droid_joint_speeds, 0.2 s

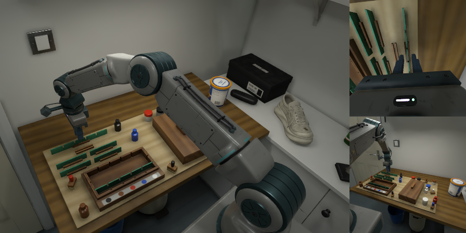R joints -4 65 17 60 -19 57 -62, 715 135 61, 0 0 -100, 99 -11 0, 20. Torso joints 566. Base. Camera -8 389 787, 52 -55 -65, -67 -74 9

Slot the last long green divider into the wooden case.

[-0.01, 0.12, -0.02, -0.02, -0.02, -0.11, 0.01, 0.82, 0.001, 0.000, 0.000, 0.00]
